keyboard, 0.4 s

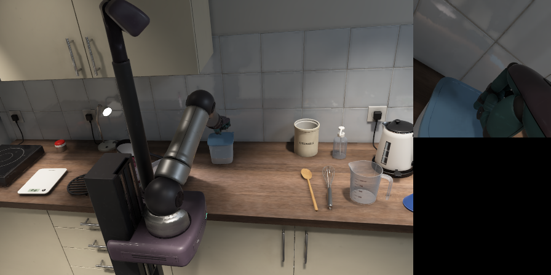R -17 833 1573, 8 95 30, 25 -31 92, 0, tips 21 44 80, 17 48 124, 6 44 75, -10 40 67, -22 39 60. Camera 989, -5 48 88, 99 10 0

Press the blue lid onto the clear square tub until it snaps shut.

> d1 f13 i1 j2
